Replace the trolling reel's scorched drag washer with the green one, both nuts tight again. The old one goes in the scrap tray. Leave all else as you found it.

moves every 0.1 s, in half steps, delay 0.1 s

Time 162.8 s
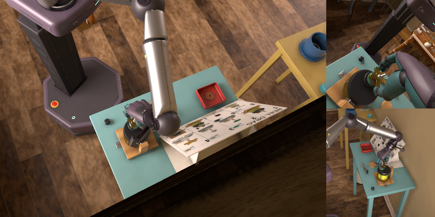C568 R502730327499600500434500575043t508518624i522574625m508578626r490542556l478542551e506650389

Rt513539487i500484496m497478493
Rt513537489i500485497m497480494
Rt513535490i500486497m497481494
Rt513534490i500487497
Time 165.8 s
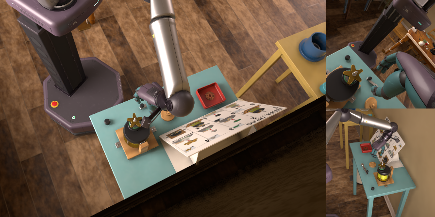C568 R514720342500600500432500573040t515518625i524573626m506573625r490540566l478539560e510642404

R570588601500494500500t500502500i500500499m500500499r500501500l501500500
R567594598500494500500i500501500m500501500
R565600595500494500500r500500501e518554551
R560608586500492500500e515564544
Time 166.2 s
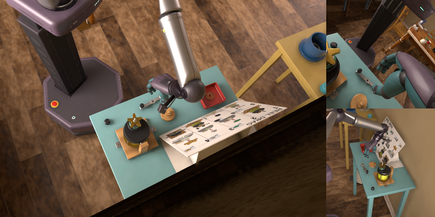C568 R525735358499600500429500571038t515520625i524573625m507573625r490541566l479539559e514648414

R551616574e512572530
R537618556501494497500e509574512
R523612536501496497500e504572500
R510590520501496497500
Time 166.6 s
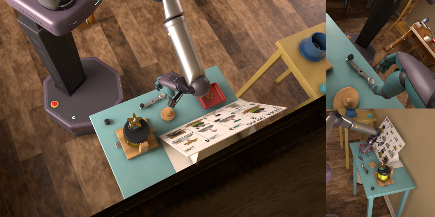C568 R533753368499600500427500568038t515520625i524573625m507573625r490540566l479539560e516660418

R503556507
hold
R498506501
hold
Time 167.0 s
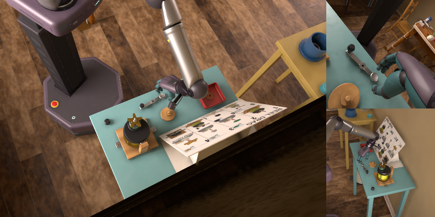C568 R533760369500600500426500568038t515520625i524573625m507573625r490540566l479539560e515664417

hold
hold
hold
hold
R497498497
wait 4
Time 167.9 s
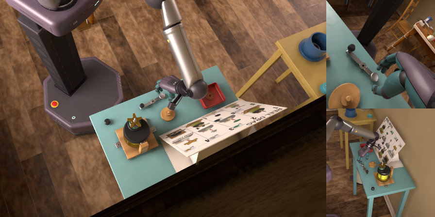C568 R533760369500600500426500568038t515520625i524573625m507573625r490540566l479539560e515664417

R491512506500498500500
R485528512
R485540512
R490544508500498500500
R496532501
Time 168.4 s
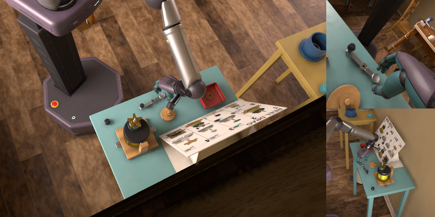C568 R532765370500600500426500567038t515520625i524573625m507573625r490540566l479539560e515667417

hold
hold
Rt500508500i500494500m500494500
Rt500513500i500488500m500488500
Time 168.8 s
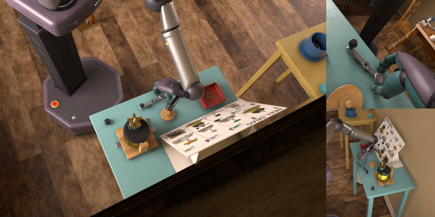C568 R532768370500600500425500566038t515520625i524573625m507573625r490540566l479539560e515668417

Ri500488500m500488500
Rt500508498i500497499m500497499r500500499
Rt501516495i499495498m499494497r500500497l500500498
Rt502526490i498491496m499490495l500500497
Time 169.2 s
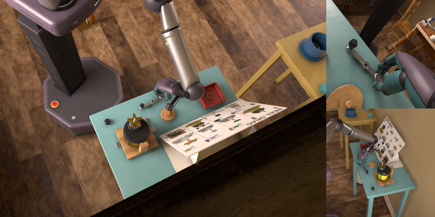C568 R532768370500600500425500566021t515529625i524564625m507565626r490540566l479539559e515668417

Rt503526490i498488496m499487494r500500497
Ri498487496m500486495r500500497l501500497
Rm500486494r500500497
Rr500500497l501501498
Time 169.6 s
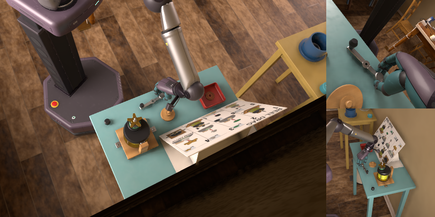C568 R532768370500600500425500566018t515532624i523564625m506565625r490540562l479539556e515668417

Rr500500497l500500498
hold
Rr500501497l500500498
R496494501
R496474500
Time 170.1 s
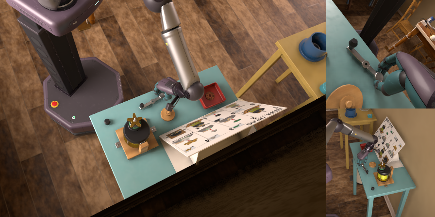C568 R532768370500600500425500567018t515532624i524564625m507565625r491541558l479539553e515668417

R497448499t502524491r499501499l500501499
R495414493499502503500e502452516
R491386488497504503500e501434519
R487368477498506505500r500501499l500501499e497428514
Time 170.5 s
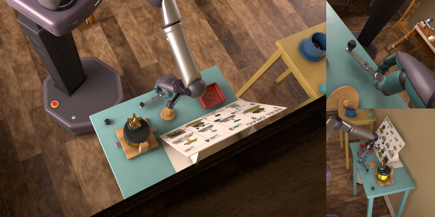C568 R531757370499600499426500567018t515532624i524564625m507565625r490541557l479540552e516661419

R480358467498508505500e496426500
R475358454498508505500
R468360442498508505500
R463366433498508505500
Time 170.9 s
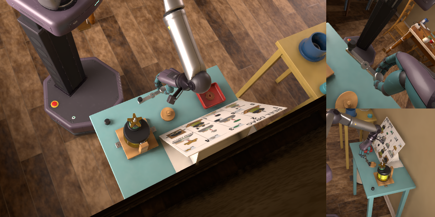C568 R528735363497600498429499570018t515532624i524564625m507565625r490542556l478541551e515649419

R458372422498508505500
R454386411498508505500e482462443
R448404400498508505500e481478430
R444436391496508506500
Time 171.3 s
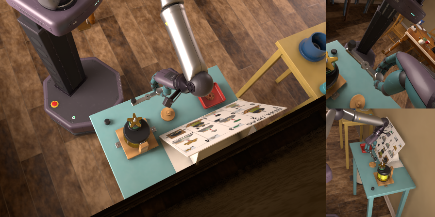C568 R522716350494600497432498573018t515532624i524564625m507565625r490542556l478541551e512641411

R444470391
R453506409498504505500
R463528435497504503500
R479530463
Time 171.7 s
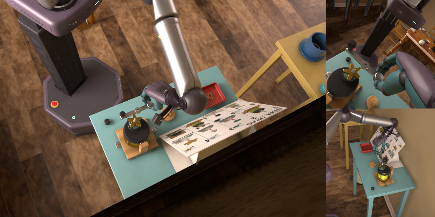C568 R514714335492600496434497575018t515532624i524564625m507565625r490542556l478541551e509644398

R489518483498502501500
hold
hold
hold
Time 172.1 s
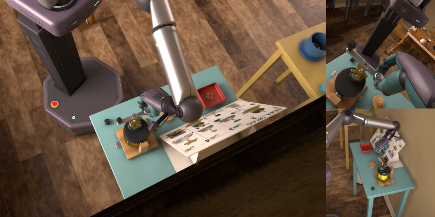C568 R513717333491600496435498576018t515532624i524564625m507565625r490542556l478541551e508645396

R499508498504500500500
R501516497506500500500
R501520497506500500500
R499516498
R498512501
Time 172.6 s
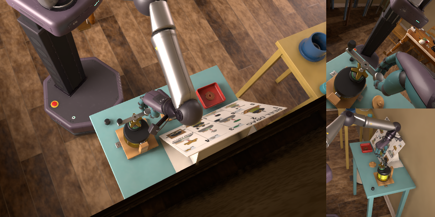C568 R513719332491600498435495576018t515532624i524564625m507565625r490542556l478541551e508648393

R498508501
R498506501
hold
hold
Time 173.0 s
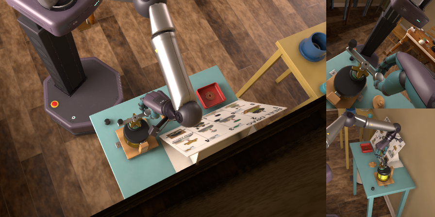C568 R513721332491600499435495576018t515532624i524564625m507565625r490542556l478541551e508648393

hold
hold
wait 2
R496500501
hold
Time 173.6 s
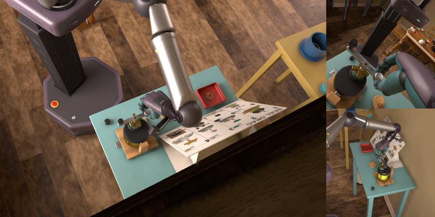C568 R513721332491600499435495576018t515532624i524564625m507565625r490542556l478541551e508648393

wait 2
R498500501
R500500500
hold
R499500503
R497498503
R495498504
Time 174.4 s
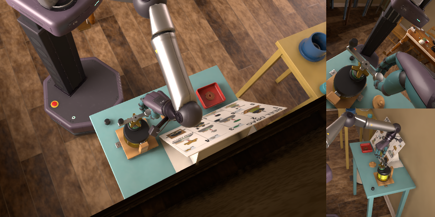C568 R514721333491600499435495576018t515532624i524564625m507565625r490542556l478541551e508648393

R494498500
hold
R495498498
R497498497
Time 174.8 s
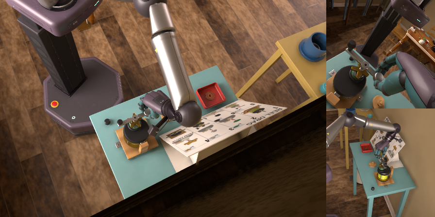C568 R513721333491600499435495576018t515532624i524564625m507565625r490542556l478541551e508648394

R499498496
R499500498
R500500500
hold
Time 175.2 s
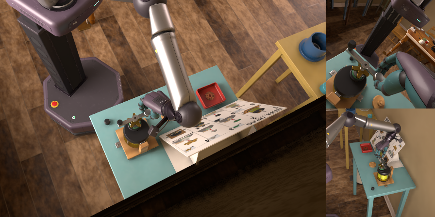C568 R513721332491600499435495576018t515532624i523564625m507565625r490542556l478541551e508648393

hold
hold
R496498501m499485493r500501500l500501500
hold
hold
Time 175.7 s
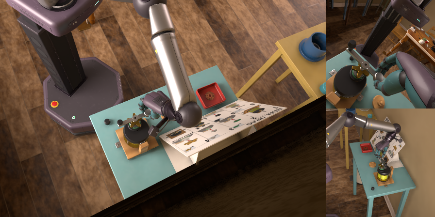C568 R513721332491600499435495576018t515532624i523564625m506565625r490543556l478542551e508648393

hold
R498504501
R498512501
R498518501
R497518499
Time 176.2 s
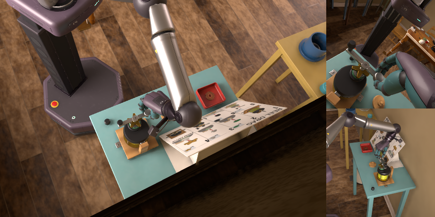C568 R513722333491600499435495576018t515532624i523564625m506565625r490543556l478542551e508649393

R496514500
R496512500t502518494i499491497m499489495
Rt500506498i500497499m500496498
Rt500499500i500501500m500501500
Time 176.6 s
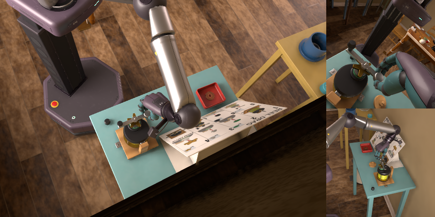C568 R513725332491600499435495576018t515531624i524564625m506565625r490543556l478542551e508650393

Rt500497500i500503500m500504500
Rt500496500i500505500m500505500
Rt500490500i500510500m500509500r500499502l501498502
Ri500507500m500506500r500498506l500499503
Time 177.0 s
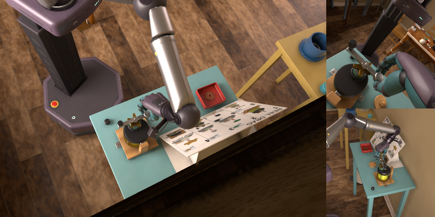C568 R513725332491600499435495576026t515527624i524568625m506569625r490543556l478542551e508650393

Rt500494500i500504500m500503500r500499505l500499504
Rr500499503l500499503
Rr500500502l501497504
Rr500500502l501498503
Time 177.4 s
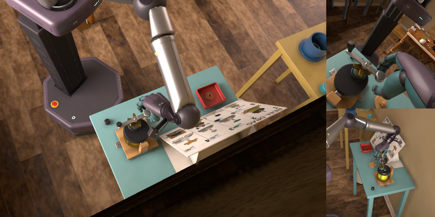C568 R513725332491600499435495576039t515520624i524574625m506574625r490541561l478540555e508650393

Rr500500502l501500504
Rr500500502l500500502
Rr500500502
Rl500500501
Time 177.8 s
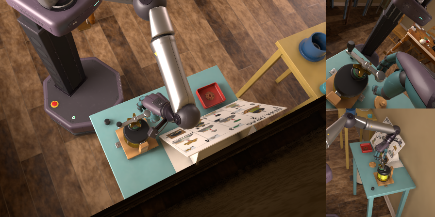C568 R513725332491600499435495576039t515520624i524574625m506574625r490541565l478539559e508650393

R497494499t500499500i500501500r500500502
R497468499r500499501e501494502
R496440500500498500500t500503500i500497500m500497500
R494420502500486500500t501507499m500498500l500500499
R489418504500468500500t500503500m500497500
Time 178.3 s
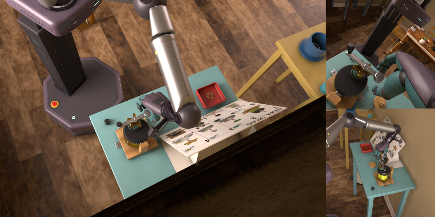C568 R513720332491600499434495575037t515520624i524573625m506573625r490540566l479539560e508647394

R472432507500440500500t501508499i499497500m500497500r500500499
R452450508502414499500t500498500i500501500m500501500r499500500
R432470512502388499500t501509498i499495499m500496499r500500499
R417488513502372499500t499496501i500501501m500501501r500500501l500500501e509442653
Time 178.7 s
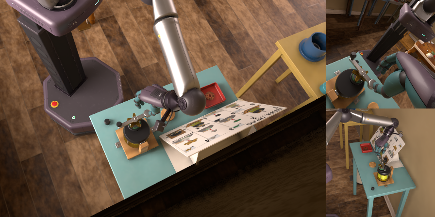C568 R509710333493600496413496550030t515525624i523571625m506571625r490540565l478539559e510639408

R409506515502362499500i500501501m500500501e497440656
R408524513501358502500e481434643
R412540511501356502500e468426616
R418552511501356504500
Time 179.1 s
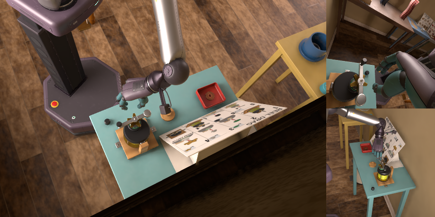C568 R496711334499600494402498479033t515523624i523571626m506571626r490540566l478539560e509628430

R425560510501358504500
R431564510499360503500
R437566510499366503500
R443564508499370503500e408396343
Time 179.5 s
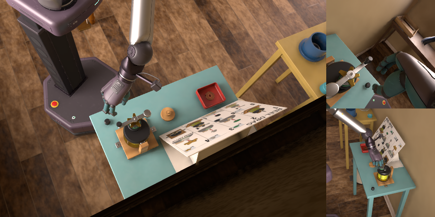C568 R484721336502600497445499417033t515523625i523571626m506571626r490540566l478539560e499611427

R451564507499372503500e402426313
R462564508500372500500e407464302
R470568510501372497500e419504306
R470574512501368497500e430540313
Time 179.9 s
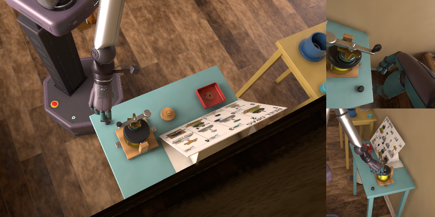C568 R476732336499600498512499401033t515523625i523571626m506571626r490540566l478539560e486603399

R471582514503362497500e435568319
R473588513504360499500e439588335
R475588512504362499500e454598361
R478584509502372499500
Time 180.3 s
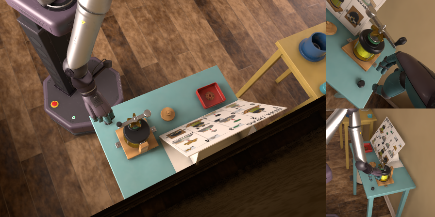C568 R472744337499600499576500435033t515523625i523571626m506571626r490540566l478539560e477615373

R484576508502388499500
R488570507502414499500
R491558506502440499500
R494538502502466499500
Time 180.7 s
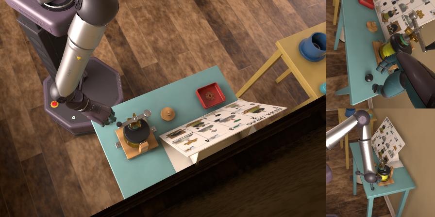C568 R470756338500600500599500488033t515523625i523571626m506571626r490540566l478539560e476629362

hold
R498506501500494500500
hold
hold
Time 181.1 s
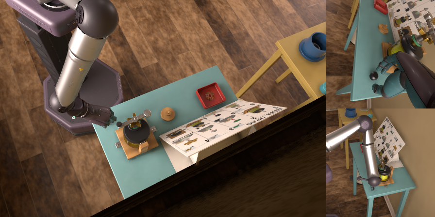C568 R470760338500600500600500499033t515523625i523571626m506571626r490540566l478539560e475632361

hold
hold
R501498502
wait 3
R509506501
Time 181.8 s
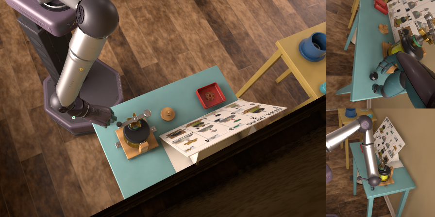C568 R470760338500600500600500499033t515523625i523571626m506571626r490540566l478539560e476631361

R516514502
R518524502
R512532504
R505534502
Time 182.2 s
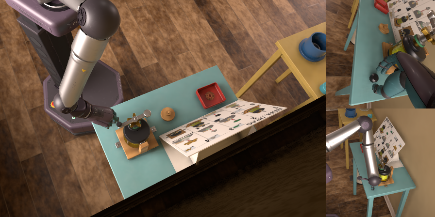C568 R472763338500600500600500499033t515523625i523571626m506571626r490540566l478539560e477634361

R503532501
R500522500
hold
R499504503
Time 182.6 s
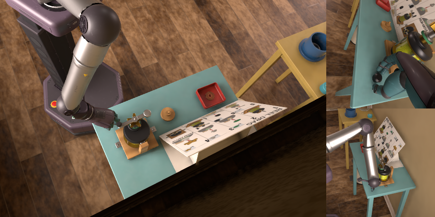C568 R473767338500600500600500499033t515523625i523571626m506571626r490540566l478539560e477638359

Rt500506500i500493500m500494500
hold
Rt500506500i500493500m500494500
Rt500505500i500495500m500494500
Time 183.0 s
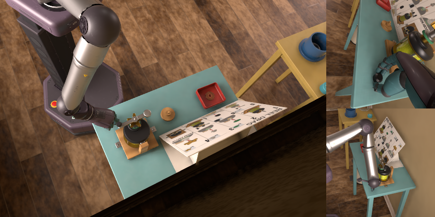C568 R473768338500600500600500499022t515528625i523565626m506565626r490540566l478539560e477638359

Rt500500499i500498500m500498500
Rt501508498i500495498m500497498r500500499l501500499
Rt502515495i499492497m500494496r500500497l501500497
Rt502521494i499490497m500491496
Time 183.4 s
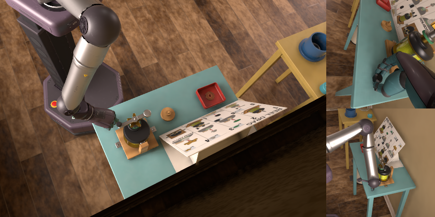C568 R473768338500600500600500499019t515529624i524562625m506563625r490540565l479539559e477638359

Rr500500497
Ri498490497r500500497l501501497
Rr500500497
Rr500500497
